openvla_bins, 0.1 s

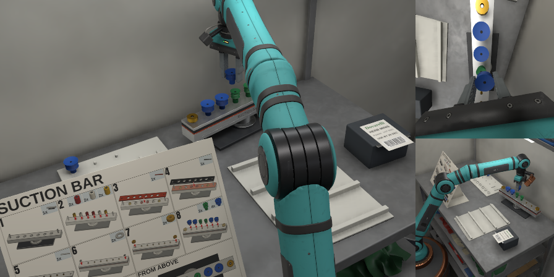R 65 -172 1385, 4 81 59, -79 -34 51, 36. Base. Camera 849, -4 -81 -59

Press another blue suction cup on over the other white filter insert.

143 125 137 127 128 128 61 128 128 128
